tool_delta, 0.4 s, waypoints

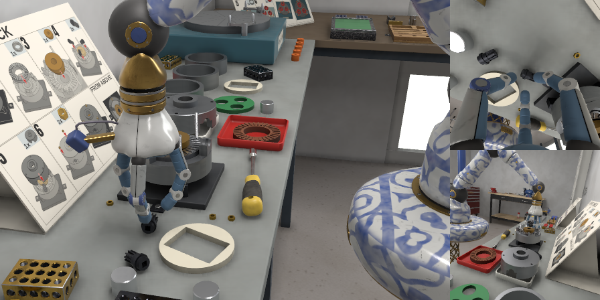R -107 377 620, -1 100 0, 11 0 99, 34, tips 0 -25 146, 22 13 146, -21 12 147. Base. Camera 426, 0 42 91, 100 0 0

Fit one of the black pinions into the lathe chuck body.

R505498530500500499501t500499500i500500500m500500499 B500500500
